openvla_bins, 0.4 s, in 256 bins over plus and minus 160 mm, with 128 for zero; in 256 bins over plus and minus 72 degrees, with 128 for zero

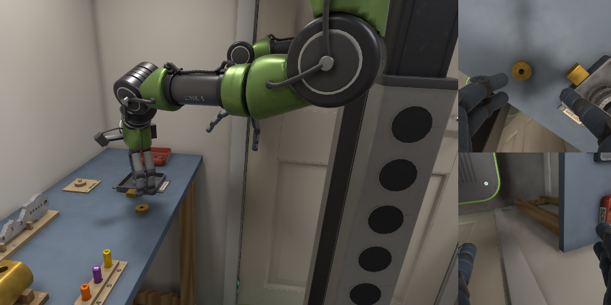R 12 -48 891, -39 85 36, -92 -39 -5, 126, tips 0 -75 146, 12 74 147, -12 74 147. L -204 66 680, -4 93 36, -49 -34 80, 57, tips 0 38 145, 12 -37 147, -12 -36 147. Base. Camera 385, 4 -93 -36

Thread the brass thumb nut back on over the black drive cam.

128 128 128 128 128 128 255 128 128 128 128 128 128 128 128 128 128 142 128 128 128 128 117 128 128 128 128 128 128 128 128 128 128 128 128
